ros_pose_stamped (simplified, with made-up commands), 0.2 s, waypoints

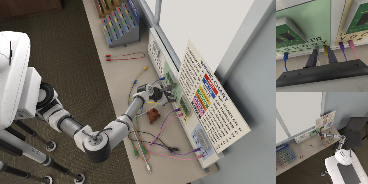R 862 61 898, 71 16 -69, 22 -98 0, 32. Base. Camera 609 -462 1850, 6 52 -85, 99 -12 0
pose: {position: {x: 0.8618, y: 0.0613, z: 0.8976}, orientation: {x: -0.914, y: -0.100, z: -0.391, w: 0.042}}
gripper: {position: 0.0319}
base: {forward: 0.0000, left: 0.0000, turn_left: 0.000}

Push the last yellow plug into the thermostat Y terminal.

pose: {position: {x: 0.8462, y: 0.0976, z: 0.9069}, orientation: {x: -0.911, y: -0.134, z: -0.387, w: 0.058}}
base: {forward: 0.0002, left: 0.0001, turn_left: 0.000}
